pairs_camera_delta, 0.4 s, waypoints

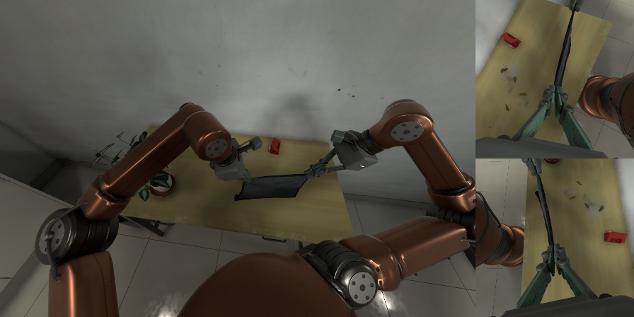R 258 51 557, -42 48 77, -9 -87 49, 2. L 28 66 545, 33 41 85, 6 89 -45, 4. Camera 744, 0 -60 -80

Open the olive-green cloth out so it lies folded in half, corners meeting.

R: position x=+0 y=+0 z=+0 rotation rx=+0.0 ry=+0.1 rz=+0.0 grip=-2 | L: position x=+0 y=+0 z=+0 rotation rx=+0.0 ry=-0.1 rz=+0.0 grip=+2
